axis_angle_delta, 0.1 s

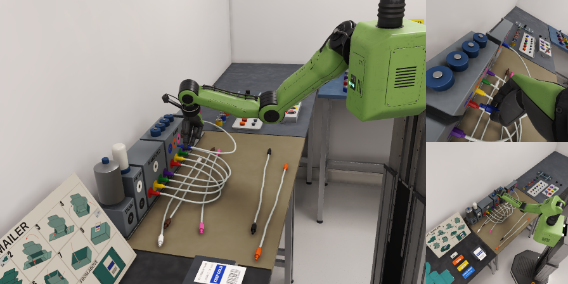R 568 -392 995, 26 24 -93, -46 -82 -34, 8, tips 14 32 124, 23 55 126, 7 55 125, -10 43 56. Base. Camera 690 1109 1720, -13 -89 -43, -98 17 -6

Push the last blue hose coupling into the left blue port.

position: 1.3 -0.8 -1.2; rotation: 0.49 0.55 -0.68 5.9; gripper: 0.0; thumb: 0.3 2.2 -0.8; index: -0.3 -1.3 -0.5; middle: -0.2 -0.9 -0.5; ring: 0.0 0.0 0.0
base: 0.0 0.0 0.0
